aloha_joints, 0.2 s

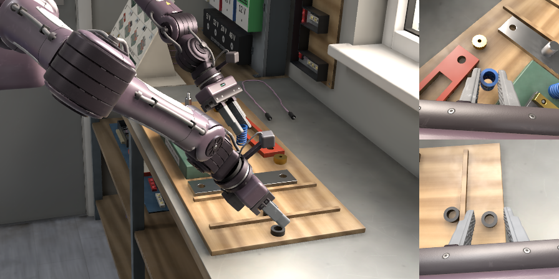R joints 85 76 -122 113 -12 -31 -78, 523 -322 57, 68 3 -73, 5 -100 0, 42. L joints 90 37 -121 96 -15 -7 -88, 577 27 84, 43 -55 -71, -79 -62 0, 24. Torso joints 764. Base. Camera 60 -1318 698, 28 87 -41, 95 -30 3
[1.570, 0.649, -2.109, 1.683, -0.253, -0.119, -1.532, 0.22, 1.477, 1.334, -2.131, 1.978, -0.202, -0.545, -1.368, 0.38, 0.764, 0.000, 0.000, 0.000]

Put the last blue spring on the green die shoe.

[1.666, 0.771, -2.113, 1.829, -0.313, -0.121, -1.519, 0.00, 1.477, 1.335, -2.131, 1.979, -0.203, -0.547, -1.368, 0.38, 0.764, 0.000, 0.000, 0.000]
